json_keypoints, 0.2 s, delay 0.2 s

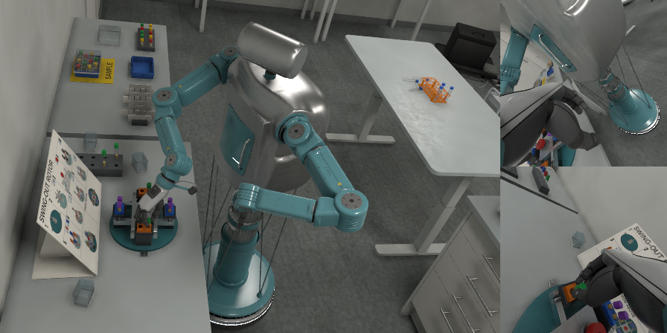R 487 131 123, 3 -1 -100, 97 26 3, 9, tips 15 34 124, 21 57 125, 4 59 126. L 240 275 203, 0 0 -100, 36 93 0, 53, tips 15 -13 124, 21 -81 125, 4 -81 125. Base. Camera 894 1137 1329, -46 -61 -64, -87 47 18
{"right": {"points": [483.1, 132.8, 243.3, 473.0, 127.4, 122.9, 501.0, 134.8, 123.7], "thumb": [15.3, 33.9, 124.2], "index": [21.4, 56.7, 125.2], "middle": [3.9, 58.8, 125.6]}, "left": {"points": [240.0, 275.8, 323.4, 253.3, 309.5, 203.3, 227.2, 241.1, 203.5], "thumb": [15.2, -12.9, 124.4], "index": [21.5, -81.0, 125.2], "middle": [4.3, -81.2, 125.4]}, "base": [0.0, 0.0, 0.000]}

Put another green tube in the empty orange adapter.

{"right": {"points": [483.1, 131.9, 254.9, 467.4, 125.0, 134.4, 506.6, 135.4, 135.5], "thumb": [15.2, 27.6, 124.3], "index": [21.6, 65.5, 125.2], "middle": [3.9, 66.8, 125.8]}, "left": {"points": [240.2, 275.5, 323.3, 253.5, 309.1, 203.2, 227.5, 240.9, 203.4], "thumb": [15.0, -12.5, 124.4], "index": [21.5, -81.4, 125.2], "middle": [4.4, -81.8, 125.4]}, "base": [0.1, 0.0, 0.000]}
